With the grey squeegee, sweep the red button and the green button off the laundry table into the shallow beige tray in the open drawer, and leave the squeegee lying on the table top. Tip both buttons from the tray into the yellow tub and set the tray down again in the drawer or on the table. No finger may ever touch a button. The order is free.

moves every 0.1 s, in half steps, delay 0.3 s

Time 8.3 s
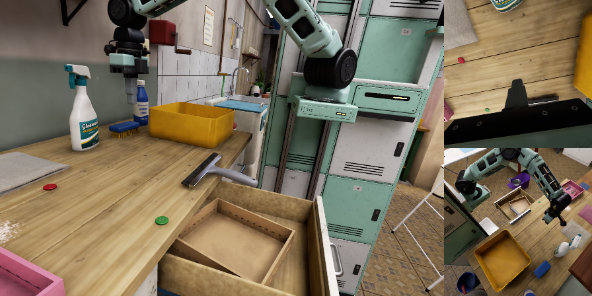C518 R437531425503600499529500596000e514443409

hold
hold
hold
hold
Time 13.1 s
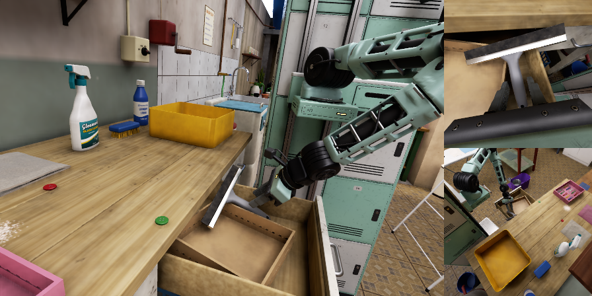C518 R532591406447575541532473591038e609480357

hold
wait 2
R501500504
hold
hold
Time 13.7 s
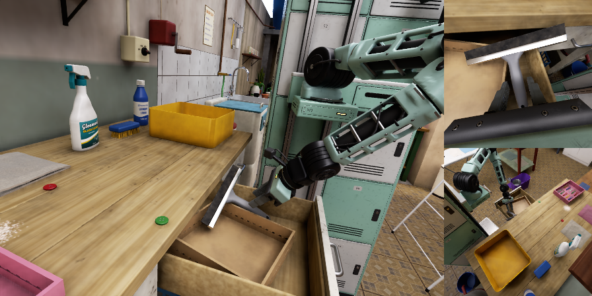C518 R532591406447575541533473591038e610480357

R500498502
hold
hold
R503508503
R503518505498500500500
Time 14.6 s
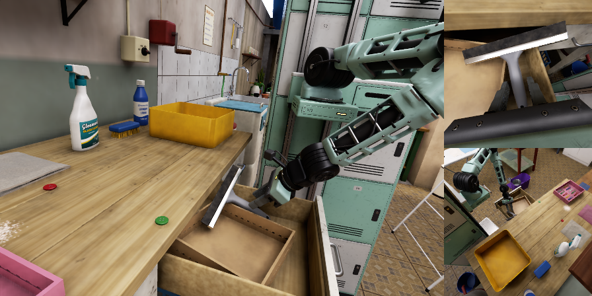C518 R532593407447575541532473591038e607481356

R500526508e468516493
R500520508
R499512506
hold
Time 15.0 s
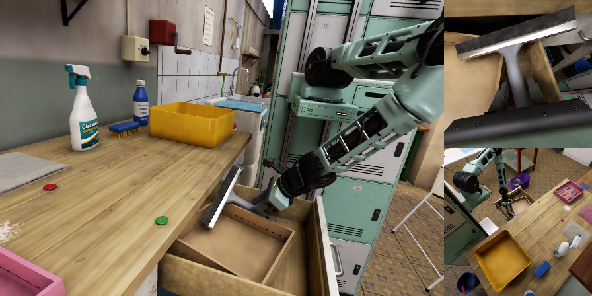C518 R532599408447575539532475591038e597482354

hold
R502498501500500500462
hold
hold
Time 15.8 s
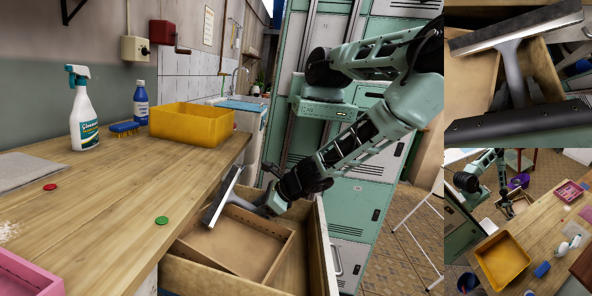C518 R532602409447575539532475591038e593485354

hold
R506490499499502494500
R513480495495502487500
R519468491493502479500
R522460489490502474500
R520446479487502472500
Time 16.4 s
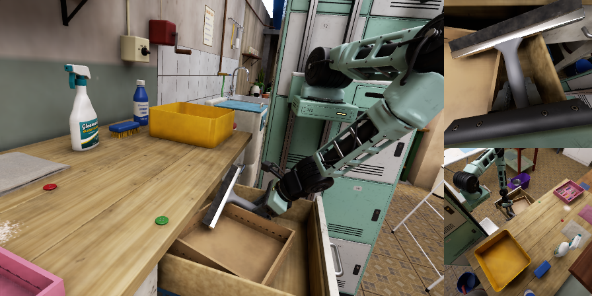C518 R532601409448576539532475591030e592484354

R516432472483504473500
R509416461478504476500
R503404454475504481500
R496400450474502486500
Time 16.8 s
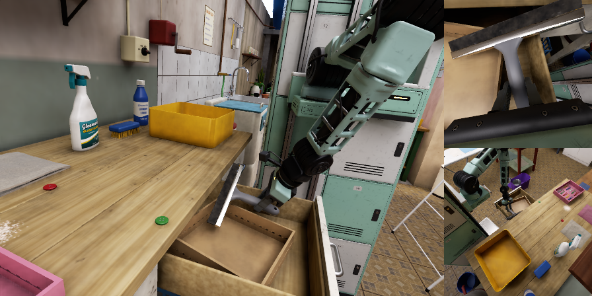C518 R536594406462586534529476593030e575464358

R488402451474502486500
R465408457474504486500
R441420467476504485500
R417444479480504484500
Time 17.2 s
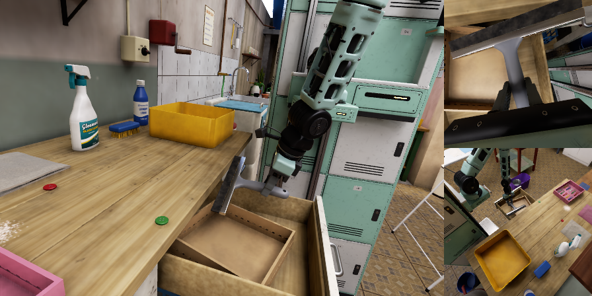C518 R537576397476595520528487595030e565437373

R399466491484504485500
R393480499487502487500
R391484501489502488500
R391484501489502488500
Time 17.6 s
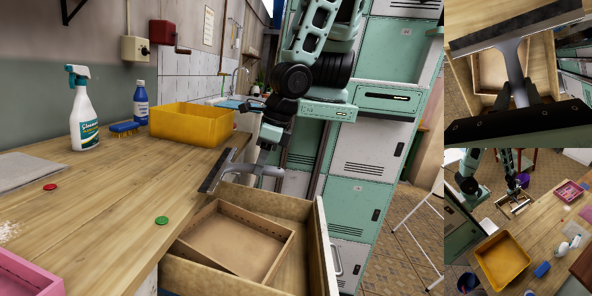C518 R526560389487599504530500596030e557420393

R391484501491502488500
R391484501491502488500
R391486501491502490500
R391488501491502490500
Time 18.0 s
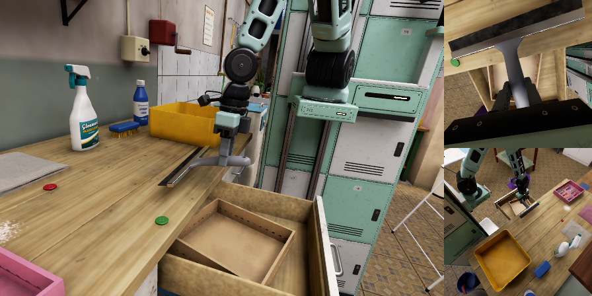C518 R504557389497600496531505595030e542421401

R393488501491502490500
R391490501493500489500
R393490501494500491500
R391492499496500491500
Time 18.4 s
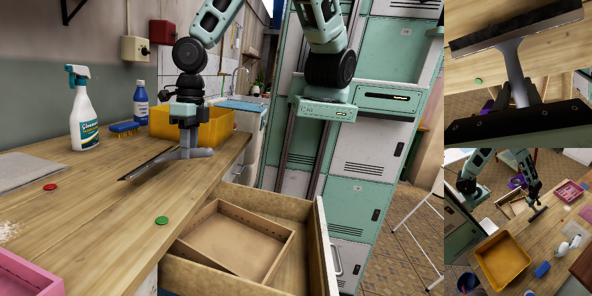C518 R481554389506599490533508594030e529428405

R388492498496500491500
R390494497496500491500
R392494497496500491500
R407498498496500493500
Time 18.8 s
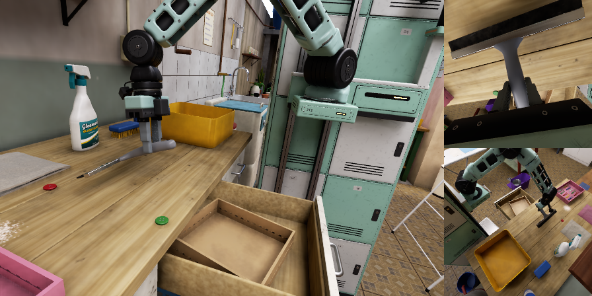C518 R459553389514598486534509594030e516440408

R421504498497500495500
R440510498497500497500
R459518500
R479520499498500500500
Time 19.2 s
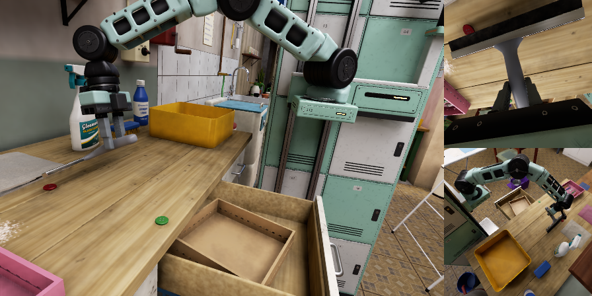C518 R438553388522596484534508594030e502461412

hold
hold
hold
hold
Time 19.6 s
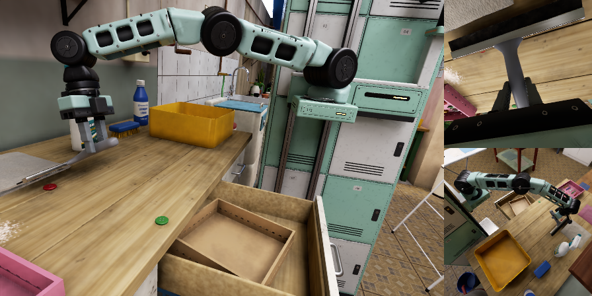C518 R428556388524596483535508593030e496479417

hold
R500496500
hold
hold
hold
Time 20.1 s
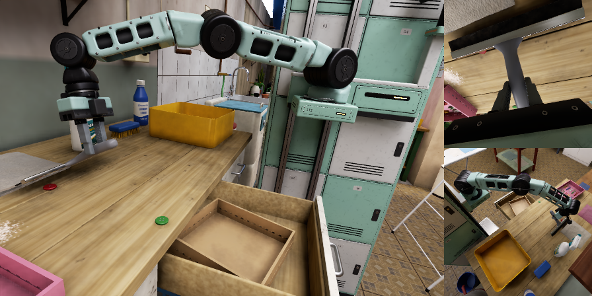C518 R428557388523596483535508593030e495480417

R502506501
R502518501
R502528501
R500524502
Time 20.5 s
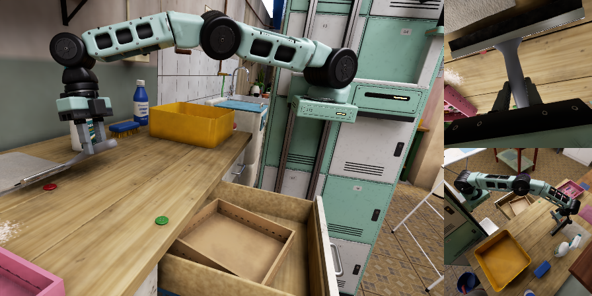C518 R428557388523596483535508593030e495481417

R502514501
R502504501500500498500
R515500503499496496500
R530496505499490494500
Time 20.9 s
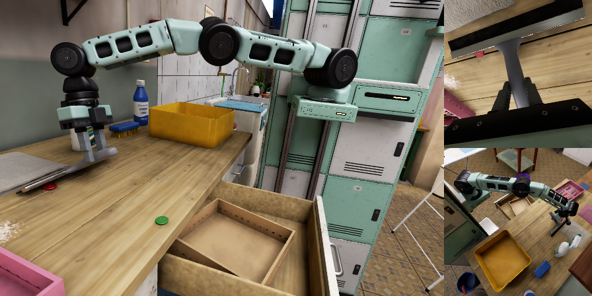C518 R428562388523596483535508593030e495484417

R551490508498482490500
R566486511497474486500
R582484515498470484500
R591482519498468484500
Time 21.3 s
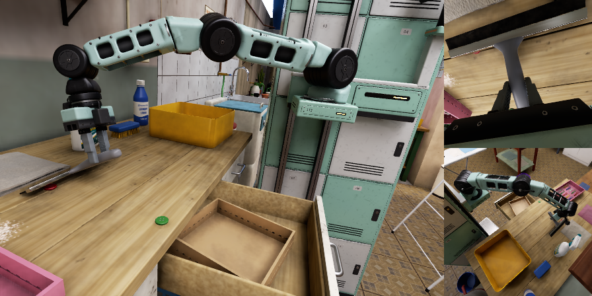C518 R431562388526595483530508595030e495482416

R598480522500470482500
R603482525500472482500e528438481
R606486524501478485500
R606488524502484489500
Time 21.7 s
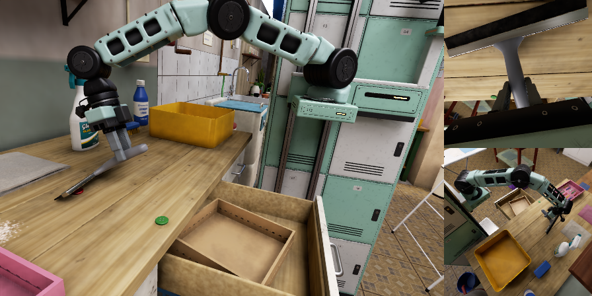C518 R447560391539591488511508599030e499469414

R606490522502488491500
R606492522502490491500
R606492520502492491500
R604492521502494493500
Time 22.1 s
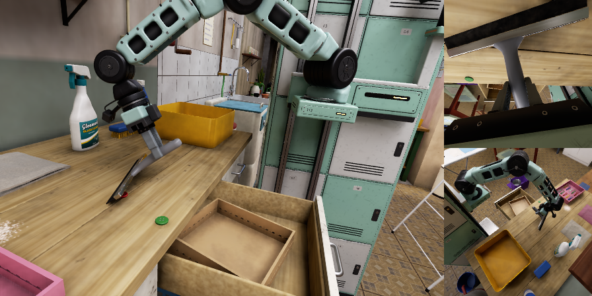C518 R468558396549587495498507600029e505456410

R606494520501496496500
R604496521
R601496519500500498500
R603496519501500498500
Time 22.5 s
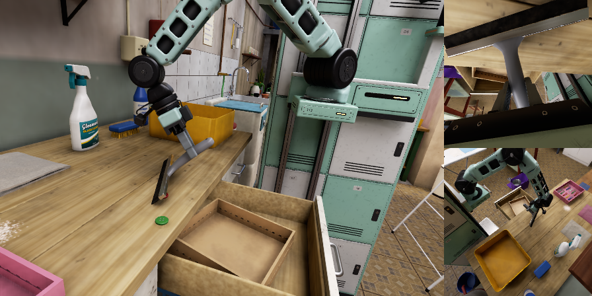C518 R489557400553584499493506600030e513444409

R605496516
R603494517500498498500
R588480522500492498500
R567464523500484498500
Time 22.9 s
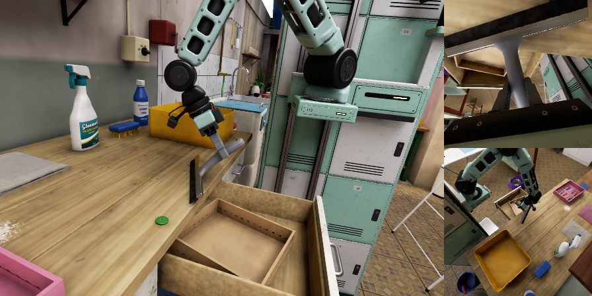C518 R510557403555584499493506600030e520434409

R529456511500472500500
R491456498500464500500
R455466476502460500500
R433478460502460500500
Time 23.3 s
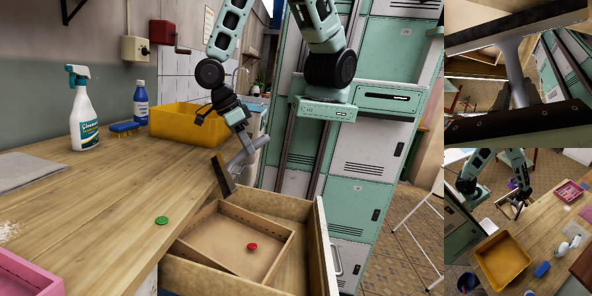C518 R526552407555583503485506599029e527426410

R422486451502458500500
R422488449500460500500
R420490447500460500500
R420492449500460500500
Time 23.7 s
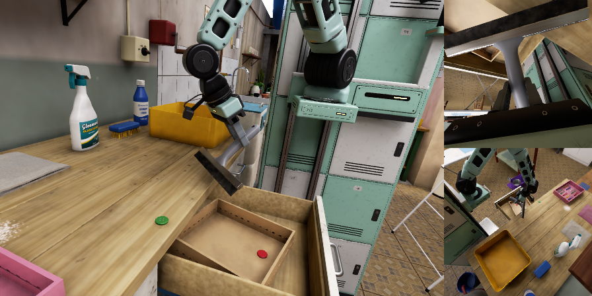C518 R516546402553583519459506591029e531426407

R422494447500460500500
R422496447498460500500
R421498445500460500500
R423498446500460500500
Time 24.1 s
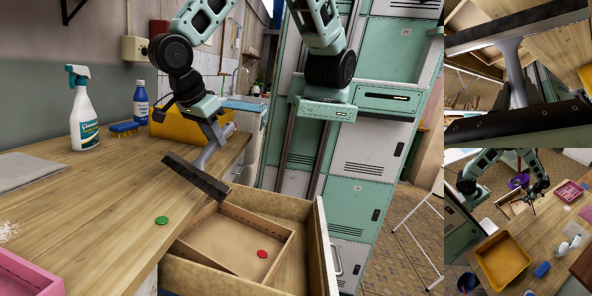C518 R500545391546582533435506576029e527434399

R423500444500460500500
R423502444499460502500
R427512445500462502500
R437520449500468502500
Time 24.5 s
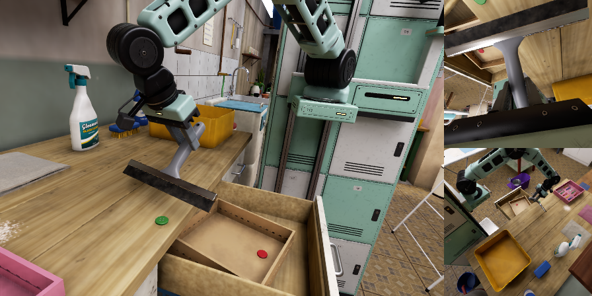C518 R483545379535582545417506555029e523447392

R460530469500480500500
R482530486498490500500
R498520499
hold
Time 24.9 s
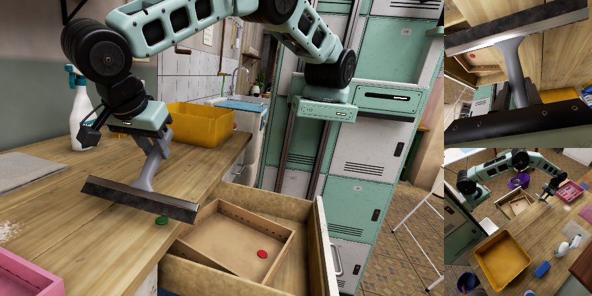C518 R469548368523582552406506533029e518464386

hold
hold
hold
hold
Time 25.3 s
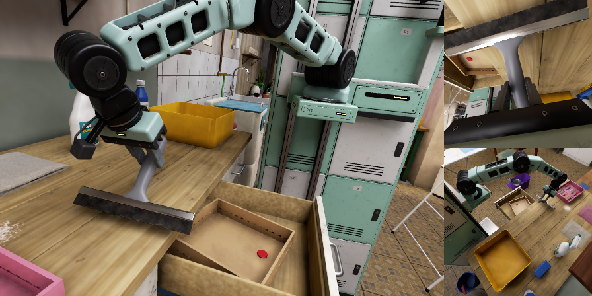C518 R468552368522582552405506531029e517470385

R503496503
hold
R503496503
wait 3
R502504501502498500500
R502512501506496499500
R503518503508496500500
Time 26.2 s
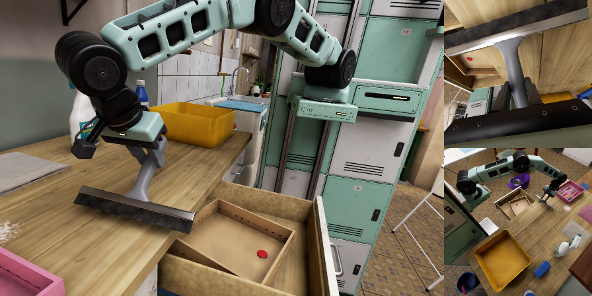C518 R468552368522582552405506531029e517469385

R503516503506496501500
R502508501
R505502503
R510500516502502500500
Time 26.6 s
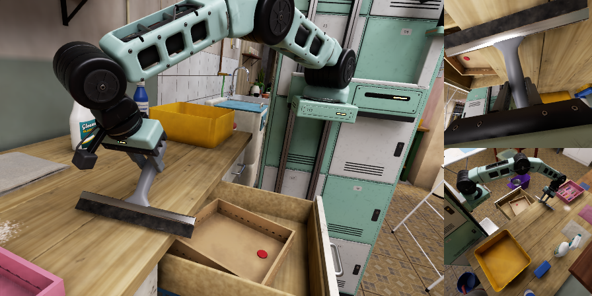C518 R468555368521580556404505529029e517473384

R518500533502506500500
R528498559502512500500
R541498577502520500500
R550496581502528500500
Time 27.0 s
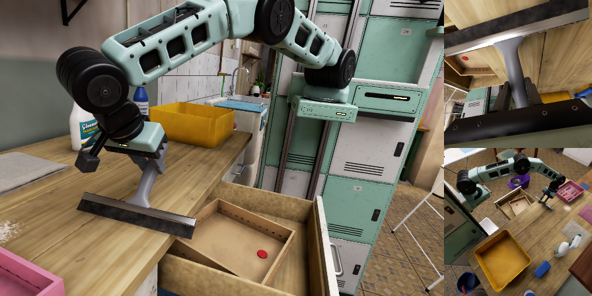C518 R468556370521580556404505529029e517473384

R555496575502532500500
R558496564500534500500
R561496555500534500500
R563496549500534500500
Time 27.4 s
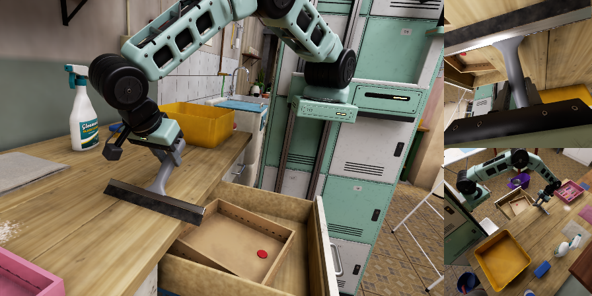C518 R476556384530579554410505543029e518461388

R564496546500534500500
R566496544500534500500
R569496541500534498500
R577498537500534498500
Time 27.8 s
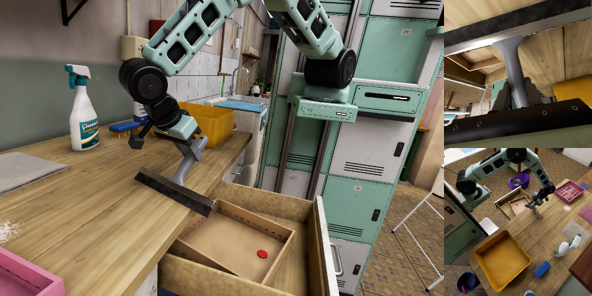C518 R488556395542579545423505563029e519450394

R580498534500534500500
R584498531500534500500
R581498528500532500500
R566496519500526498500
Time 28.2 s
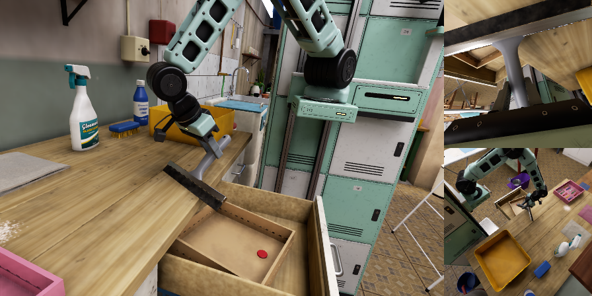C518 R503556403552579534440505580029e520442399

R548496511500518498500
R526498506
hold
hold
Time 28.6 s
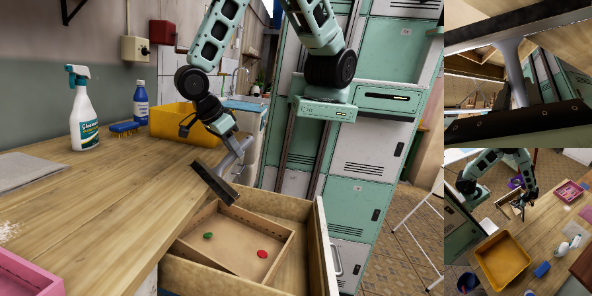C518 R517556408558578523457505590029e523435404

hold
hold
hold
hold
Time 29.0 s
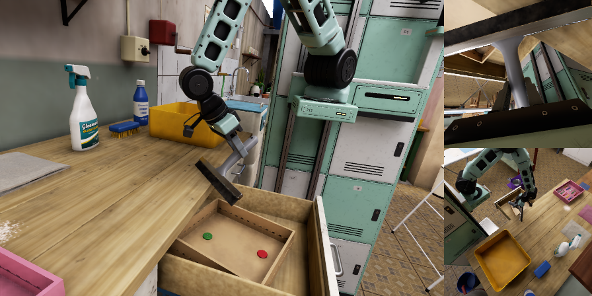C518 R519556408558578522459505591029e523434404

R502500500
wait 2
R500484500500500500500
R497468497499502502500
R478456485494508510500
R456462471492514518500
R433484459490518527500
R423508453489520531500
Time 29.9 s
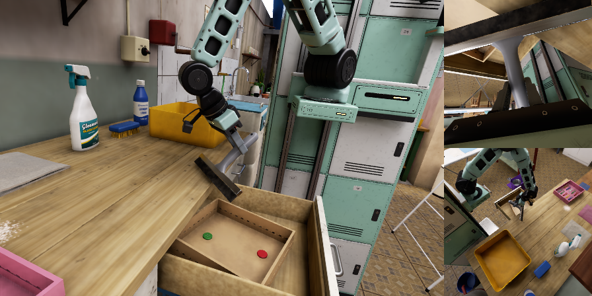C518 R518552408558579521460505592029e525432405

R418524448487522532500
R415526444489522533500
R412528441490522535500
R411528439492522535500
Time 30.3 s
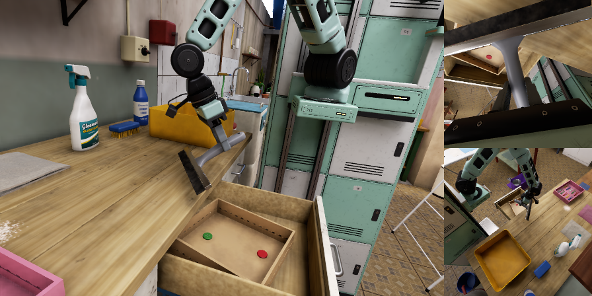C518 R504551399544589508471505596029e527428408

R407530438494524534500
R405530436494524536500
R405532436496522536500
R408536440496520536500
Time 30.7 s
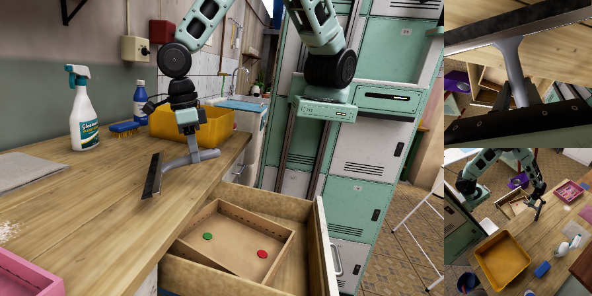C518 R486557387523597497485506599029e525432405

R424546450498516527500
R445552468499512521500
R471550482
R488540493499504506521
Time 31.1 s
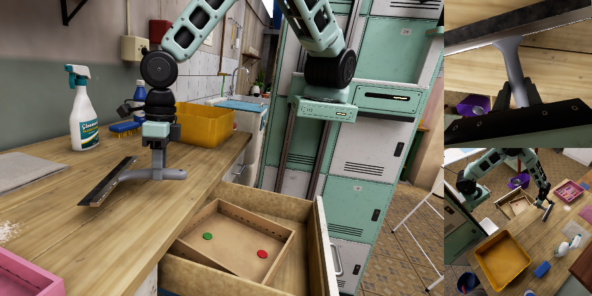C518 R467564374499600493499507600029e523441397

R498524499
hold
hold
hold
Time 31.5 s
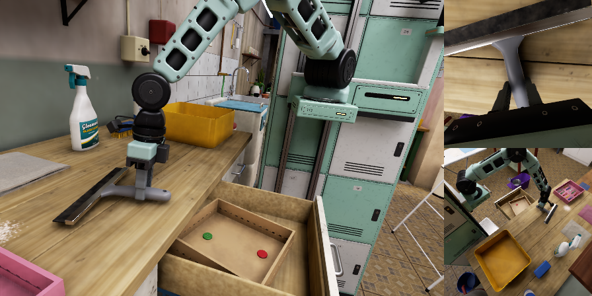C518 R461574371492599493503507600029e520451393

hold
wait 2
R502496501
hold
hold
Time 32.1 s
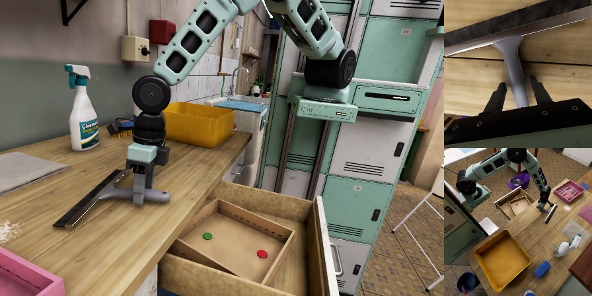C518 R461575370492599493503507600050e519452392

R502496501
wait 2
R505482503
R509466504500502500500
R528448514501506496500
R551444525502512491494
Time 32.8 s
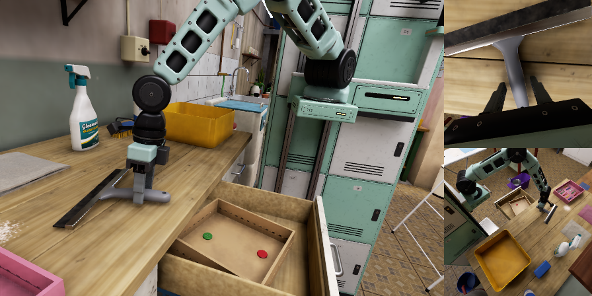C518 R461574371492599493503507600050e519451392

R577458539501518487500
R597482547500522484500
R609498552499524480500e523458517
R609500550499524480500
